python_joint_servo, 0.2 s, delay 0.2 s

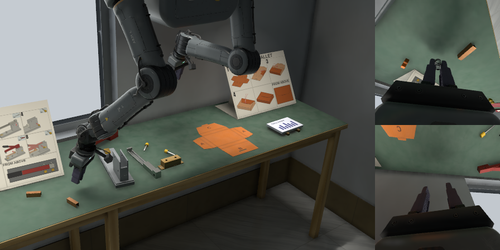R joints -27 -5 -11 122 40 -70 -45, 336 -220 267, 36 -3 -93, -16 98 -9, 42. L joints -41 -4 16 93 -2 -35 21, 142 363 62, 26 17 -95, -56 83 0, 16. Torso joints 678. Base. Camera -1145 941 970, 68 -58 -45, -63 -77 4
right.servo_j([-0.478, -0.091, -0.188, 2.129, 0.699, -1.214, -0.791])
right.gripper.move(0.042)
left.servo_j([-0.716, -0.071, 0.280, 1.619, -0.032, -0.615, 0.375])
left.gripper.move(0.016)
torso.move(0.678)
base.move(0.000, 0.000, 0.000)

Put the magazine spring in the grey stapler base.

right.servo_j([-0.477, -0.091, -0.188, 2.129, 0.700, -1.214, -0.791])
right.gripper.move(0.043)
left.servo_j([-0.738, -0.022, 0.031, 1.766, 0.051, -0.720, 0.104])
left.gripper.move(0.012)
